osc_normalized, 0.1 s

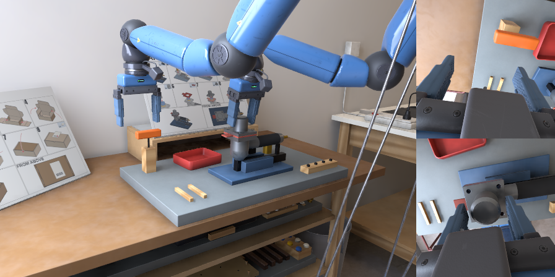R 460 85 197, 20 -1 -98, -1 -100 0, 60. L 589 343 203, 0 0 -100, -3 -100 0, 94. Base. Camera -310 746 419, 79 -56 -27, -57 -82 2

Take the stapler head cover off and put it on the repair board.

[0.002, 0.004, -0.003, 0.000, 0.000, 0.000, 0.57, 0.000, 0.000, 0.000, 0.000, 0.000, 0.000, -1.00, 0.000, 0.000, 0.000]
